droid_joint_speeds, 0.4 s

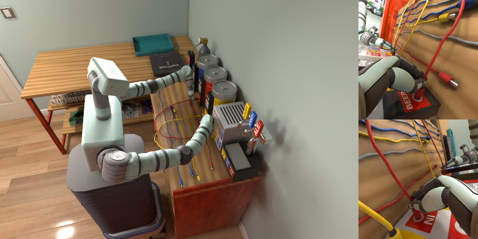R joints 79 9 -63 46 102 -59 -51, 581 115 51, 36 1 -93, -21 98 -7, 0, tips 15 32 105, 22 44 106, 5 45 107. L joints 55 42 4 38 108 -119 -86, 583 413 54, 36 -2 -93, 24 97 7, 0, tips 17 -39 102, 22 -44 106, 6 -46 105. Torso joints 236. Base. Camera 202 -747 1114, 16 67 -72, 97 -23 -1

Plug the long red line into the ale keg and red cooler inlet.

[0.00, -0.02, 0.01, -0.03, 0.00, 0.00, -0.02, 1.00, 0.000, 0.000, 0.000, 0.000, 0.000, 0.000, 0.000, 0.000, 0.000, 0.00, 0.00, 0.00, -0.01, -0.01, 0.01, -0.01, 1.00, 0.000, 0.000, 0.000, 0.000, 0.000, 0.000, 0.000, 0.000, 0.000, 0.000, 0.002, 0.000, -0.002]
